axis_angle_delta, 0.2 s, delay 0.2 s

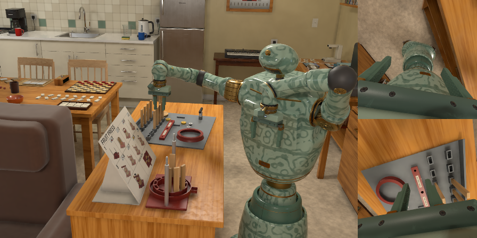R 279 -590 193, 1 0 -100, 49 -87 1, 34. L 287 72 226, 0 0 -100, 0 -100 0, 110. Base. Camera 1534 828 832, -66 -67 -35, -72 70 2

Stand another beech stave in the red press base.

right position: -5.0 -8.9 -1.0; rotation: -0.11 -0.02 0.99 2.7
left position: 0.0 0.0 0.0
base: 0.0 0.0 0.0
